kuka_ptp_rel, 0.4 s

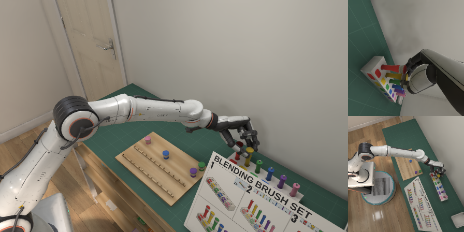R joints -3 42 76 -88 34 27, 889 -108 122, 21 -73 -65, 97 23 6, 20, tips 22 47 176, 33 88 178, 9 89 177, -14 61 79, -31 59 72. Torso joints 450. Camera 307 -573 856, 37 69 -62, 86 -50 -4

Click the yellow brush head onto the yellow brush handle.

GRIP(24.6)
SET_thumb({thumb_x -0.9, thumb_y -14.3, thumb_z 3.3})
SET_index({index_x 0.9, index_y 7.5, index_z 1.5})
SET_middle({middle_x 0.2, middle_y 10.0, middle_z 2.8})
